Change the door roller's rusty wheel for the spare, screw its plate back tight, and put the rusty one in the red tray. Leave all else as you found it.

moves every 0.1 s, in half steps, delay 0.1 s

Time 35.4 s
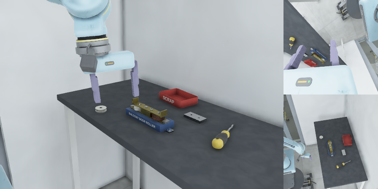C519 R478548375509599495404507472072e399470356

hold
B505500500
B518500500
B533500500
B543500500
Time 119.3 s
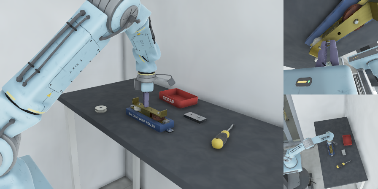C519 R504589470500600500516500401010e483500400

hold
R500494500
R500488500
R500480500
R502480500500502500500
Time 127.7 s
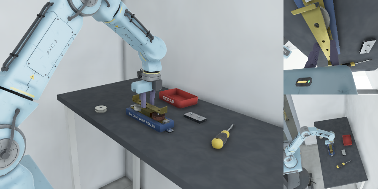C519 R509588471500600500578500562030e458495423

R461482467
R438498448
R424510438
R427522440
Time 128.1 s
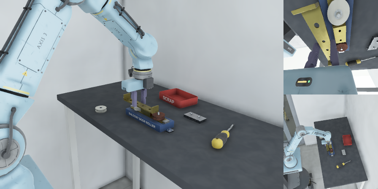C519 R498585463500600500578500562030e451488417

R452548459e494492489
R477570483
R493564495
R498544498
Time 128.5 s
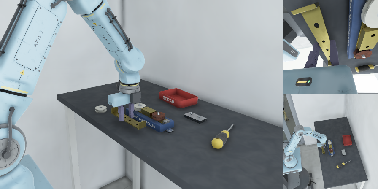C519 R489597456500600500578500562030e449486415

R500528500
R500518502
R500508500
R500502500500500500510
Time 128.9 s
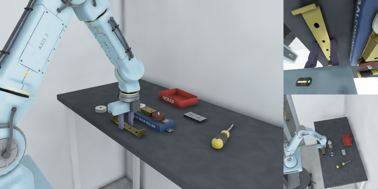C519 R489603456500600500578500562030e452489418

R500500500500500500509
hold
hold
hold
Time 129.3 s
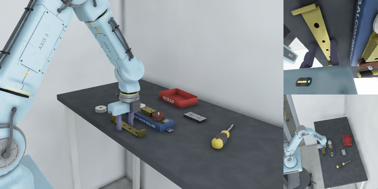C519 R489603456500600500578500562039e452489419

hold
R504482501
R507458505
R508430503502500502500
R514416500507504503517
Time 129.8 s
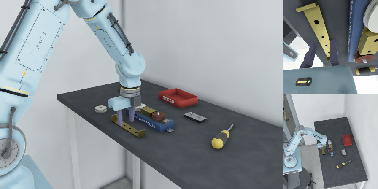C519 R490597456500600500578500562039e450488417

R542430498520516509500
R567462500533526517500
R583486500537530521500
R585494500539532521500
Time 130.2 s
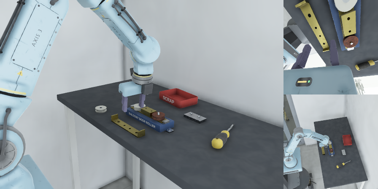C519 R501584456492598518586498550056e453484407

R585498500541532520500
R581504500539530519500
R562528507530524514500
R538550515520516509500
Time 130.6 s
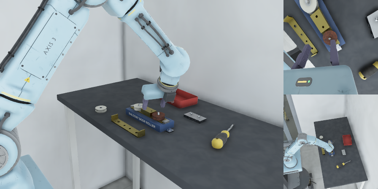C519 R520586457486586550596500527056e472491398

R515550518511508505500
R498536516504502501500
R491520509
R494508503500500500486
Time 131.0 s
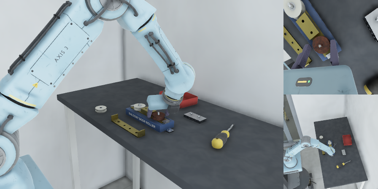C519 R521593460486583554597501524056e478495399

hold
hold
R500500500500500500494
hold
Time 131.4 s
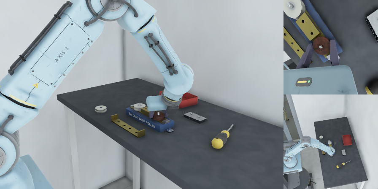C519 R521594460486583554597501524045e478495400

hold
R500484500
R500466500
R498452500
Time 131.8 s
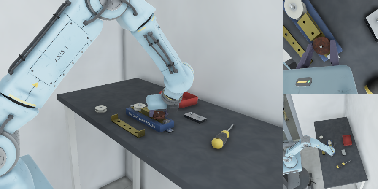C519 R521592460486583554597500523045e477495399

R503448504500502500500
R517452532500514500500
R530466564500530500500
R539484585500540500500
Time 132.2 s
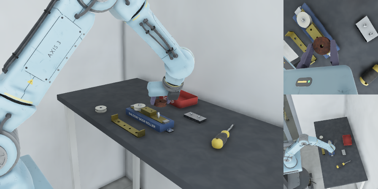C519 R523581465491583555599500516045e472491400

R541496591500542500500
R546502594500544500500
R546504594500546500500
R546502592502546500500
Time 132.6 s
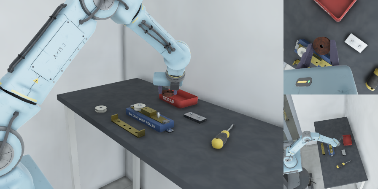C519 R533580485508583555599501484045e470496414

R546502592502546498500
R546504592500544498500
R543506591500544500500
R540516579500540500500
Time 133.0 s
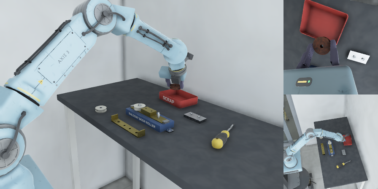C519 R542581505526583549588501452045e466509433

R534526568500534498500
R520534542500520498500
R506534513
R502520500
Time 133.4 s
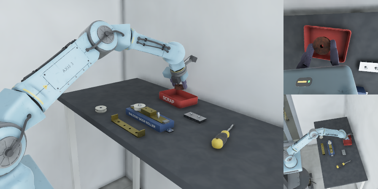C519 R548586517536583543576500435045e465526447

hold
hold
hold
R500518498
R500534498
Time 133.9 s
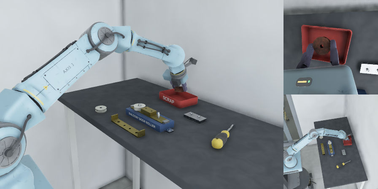C519 R548588517536583543576500435045e466527448

R500546500
R500544500
R500536500
R500522500
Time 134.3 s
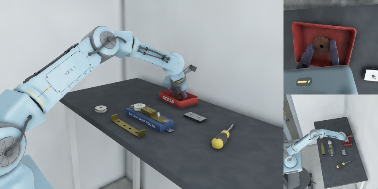C519 R548597517536583543576500435045e467530449

R500510500
R500504500500500500510
hold
hold
